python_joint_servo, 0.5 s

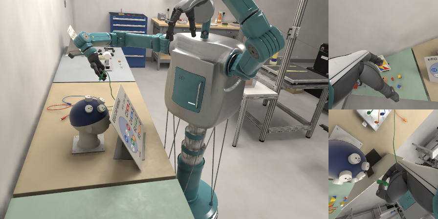R joints 86 69 -76 88 -51 95 -27, 442 -298 342, 23 89 -39, -69 -13 -71, 2, tips 18 34 106, 19 56 108, 6 45 63. L joints 129 37 -63 92 88 -115 55, 429 194 646, 0 0 -100, -100 0 0, 96, tips 15 12 123, 21 -106 124, 4 -106 125. Torso joints 353. Base. Camera 1063 769 793, -64 -63 -45, -73 68 8
right.servo_j([1.498, 1.203, -1.323, 1.533, -0.886, 1.659, -0.476])
right.gripper.move(0.002)
right.move_thumb(0.018, 0.034, 0.106)
right.move_index(0.019, 0.056, 0.108)
right.move_middle(0.006, 0.045, 0.063)
left.servo_j([2.252, 0.638, -1.100, 1.614, 1.542, -2.008, 0.961])
left.gripper.move(0.096)
left.move_thumb(0.015, 0.012, 0.123)
left.move_index(0.021, -0.106, 0.124)
left.move_middle(0.004, -0.106, 0.125)
torso.move(0.353)
base.move(0.000, 0.000, 0.000)

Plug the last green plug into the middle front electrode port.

right.servo_j([1.639, 0.978, -1.390, 1.480, -1.067, 1.821, -0.140])
right.gripper.move(0.000)
right.move_thumb(0.019, 0.037, 0.105)
right.move_index(0.020, 0.051, 0.105)
right.move_middle(0.006, 0.046, 0.063)
